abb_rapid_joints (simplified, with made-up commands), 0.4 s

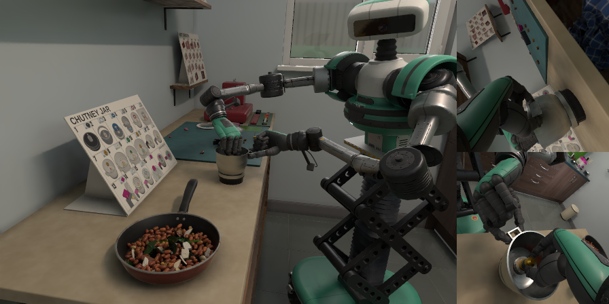R joints 88 23 -83 59 117 -82 -82, 552 -50 886, -1 0 -100, -42 91 0, 4, tips 14 33 123, 16 60 125, 7 44 66, -10 41 58, -21 41 53. L joints 57 37 -84 123 -18 -50 -4, 484 -51 893, 95 3 -31, -3 100 1, 12, tips 15 -28 124, 15 -65 125, 6 -45 62, -10 -43 56, -22 -42 51. Torso joints 225. Base. Camera 800 934 1244, -22 -92 -32, -97 22 3
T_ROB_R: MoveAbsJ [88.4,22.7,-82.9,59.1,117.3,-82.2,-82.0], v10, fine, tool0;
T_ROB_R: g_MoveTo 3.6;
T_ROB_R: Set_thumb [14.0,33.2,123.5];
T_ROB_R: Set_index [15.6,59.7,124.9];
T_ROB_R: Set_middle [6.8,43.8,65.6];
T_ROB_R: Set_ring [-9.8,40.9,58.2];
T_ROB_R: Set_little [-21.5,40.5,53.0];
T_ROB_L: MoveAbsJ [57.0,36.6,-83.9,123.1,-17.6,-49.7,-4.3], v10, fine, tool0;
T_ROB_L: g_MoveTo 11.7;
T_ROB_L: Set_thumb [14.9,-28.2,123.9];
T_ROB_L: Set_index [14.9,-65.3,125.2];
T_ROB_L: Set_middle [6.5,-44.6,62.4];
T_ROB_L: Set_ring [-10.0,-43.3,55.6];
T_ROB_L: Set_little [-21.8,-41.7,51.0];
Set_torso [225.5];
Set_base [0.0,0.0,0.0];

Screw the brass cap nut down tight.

T_ROB_R: MoveAbsJ [90.3,37.8,-88.7,85.2,104.5,-54.3,-35.4], v300, fine, tool0;
T_ROB_R: g_MoveTo 0.0;
T_ROB_R: Set_thumb [17.1,53.5,116.3];
T_ROB_R: Set_index [19.2,38.9,116.0];
T_ROB_R: Set_middle [6.8,44.8,63.3];
T_ROB_R: Set_ring [-9.8,41.6,56.7];
T_ROB_R: Set_little [-21.4,41.2,51.3];
T_ROB_L: MoveAbsJ [56.9,36.6,-83.9,123.1,-17.6,-49.8,-4.3], v10, fine, tool0;
T_ROB_L: g_MoveTo 0.0;
T_ROB_L: Set_thumb [19.6,-63.3,108.8];
T_ROB_L: Set_index [21.5,-29.8,108.4];
T_ROB_L: Set_middle [6.4,-44.2,62.7];
T_ROB_L: Set_ring [-10.3,-42.7,55.8];
T_ROB_L: Set_little [-21.2,-41.1,51.1];
Set_base [-0.1,-0.1,0.0];
